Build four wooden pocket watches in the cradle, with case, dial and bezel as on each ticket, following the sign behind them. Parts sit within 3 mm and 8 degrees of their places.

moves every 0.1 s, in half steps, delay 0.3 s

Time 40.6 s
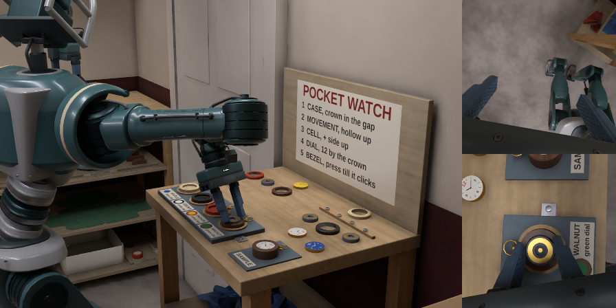C517 R502637560527591468425500434039e508565508 L377574670501600500570500429110e305538663

R500498500
R500488500
R506476498501498502500
R535474492504494505503
R569476487508486506500
R599484478512480511500
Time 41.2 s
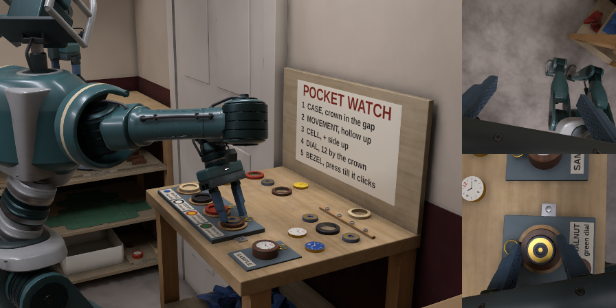C517 R502636560527591468425500434048e508565508 L377574670501600500570500429110e305538663

R616492474516474516500
R625496472515470518500
R625500472514470517500
R625504472513472518500
R623506473511472519500e516488526
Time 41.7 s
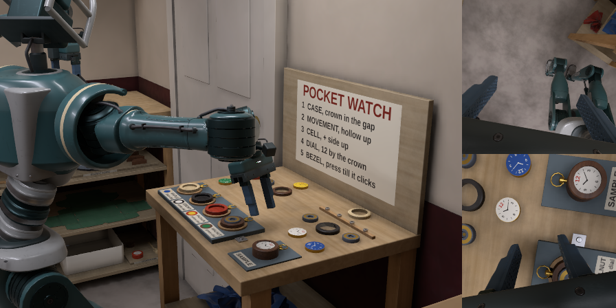C517 R523631556523595481435500424051e500568492 L377574670501600500570500429110e305538663

R616508477511472519500e527482545
R607512479510474518500e533480561
R581514485507480512500
R555512491504486507500
R526508497
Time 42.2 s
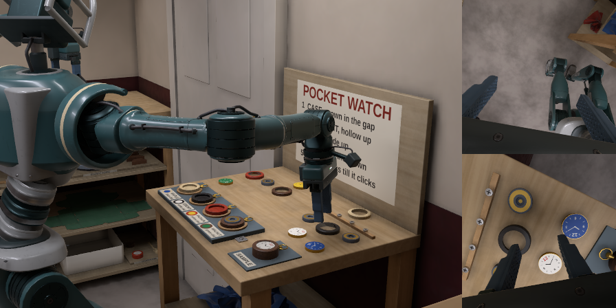C517 R557632548507600496458500409051e502567495 L377574670501600500570500429110e305538663

R508502501
hold
hold
R500518500
R500536500
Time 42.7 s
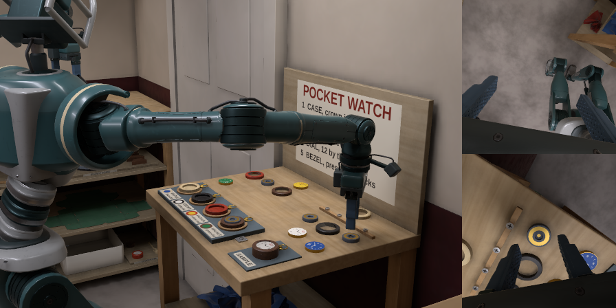C517 R570634546500600500468500405051e507566506 L377574670501600500570500429110e305538663

R500540500
R500534500
R500522500
R500510500500500500477
R500504500
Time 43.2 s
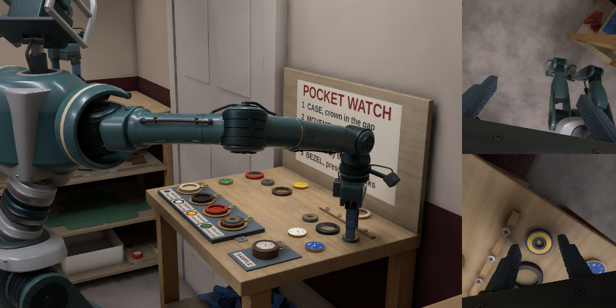C517 R570641546500600500468500405051e508568506 L377574670501600500570500429110e305538663

hold
hold
R500498500
R500488500
R497474503
